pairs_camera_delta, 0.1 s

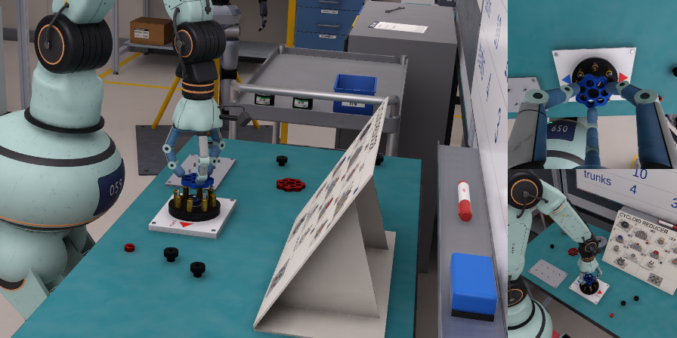R -109 6 1608, -4 94 34, -69 22 -69, 45, tips 0 -30 146, 27 15 146, -26 15 146. Base. Camera 656, 5 -94 -34

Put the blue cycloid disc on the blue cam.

position x=-3 y=+2 z=-1 rotation rx=+0.0 ry=+0.4 rz=+0.2 grip=-15 thumb thumb_x=+0 thumb_y=+11 thumb_z=-4 index index_x=-15 index_y=-8 index_z=-6 middle middle_x=+15 middle_y=-8 middle_z=-6 | base forward=+0 left=+0 turn_left=+0.0
